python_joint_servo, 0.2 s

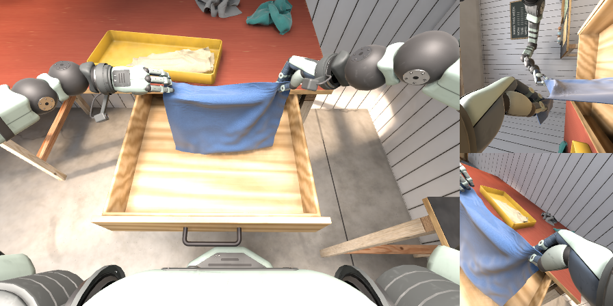R joints 116 56 76 117 43 6 -35, 521 -121 983, 6 41 -91, 95 25 17, 0, tips 12 38 103, 19 43 106, 3 38 106, -11 38 102. L joints 100 63 68 96 -5 -51 -133, 522 150 984, 46 -68 -57, 41 73 -54, 0, tips 14 -33 105, 18 -45 106, 3 -39 105, -11 -39 103. Torso joints 652. Base. Head 0 60. Camera 121 1 1368, 50 0 -87, 0 -100 0
right.servo_j([2.028, 0.978, 1.320, 2.038, 0.758, 0.101, -0.617])
right.gripper.move(0.000)
right.move_thumb(0.012, 0.038, 0.103)
right.move_index(0.019, 0.043, 0.106)
right.move_middle(0.003, 0.038, 0.106)
right.move_ring(-0.011, 0.038, 0.102)
left.servo_j([1.742, 1.106, 1.195, 1.670, -0.089, -0.889, -2.322])
left.gripper.move(0.000)
left.move_thumb(0.014, -0.033, 0.105)
left.move_index(0.018, -0.045, 0.106)
left.move_middle(0.003, -0.039, 0.105)
left.move_ring(-0.011, -0.039, 0.103)
torso.move(0.652)
base.move(0.000, 0.000, 0.000)
head.move(0.001, 1.048)

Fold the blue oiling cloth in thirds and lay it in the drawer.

right.servo_j([2.012, 0.952, 1.310, 1.978, 0.734, 0.086, -0.648])
right.move_thumb(0.019, 0.071, 0.080)
right.move_index(0.014, 0.018, 0.092)
right.move_middle(0.005, 0.026, 0.097)
left.servo_j([1.720, 1.063, 1.202, 1.600, -0.111, -0.914, -2.310])
left.move_thumb(0.020, -0.076, 0.077)
left.move_index(0.015, -0.017, 0.090)
left.move_middle(0.005, -0.028, 0.097)
left.move_ring(-0.011, -0.039, 0.102)
head.move(0.000, 1.046)
